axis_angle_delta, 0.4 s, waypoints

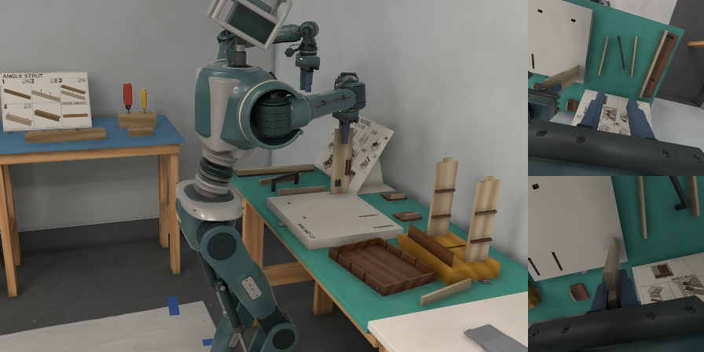R 476 153 236, 1 0 -100, 2 100 0, 12. L 399 330 394, 0 0 -100, 0 100 0, 36. Base. Camera -489 -1543 744, 35 88 -32, 93 -35 3

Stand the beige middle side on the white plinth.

right position: 0.0 0.0 0.0; gripper: 3.3
left position: 0.0 0.0 0.0; rotation: -0.39 0.54 0.75 0.1
base: 0.0 0.0 0.0
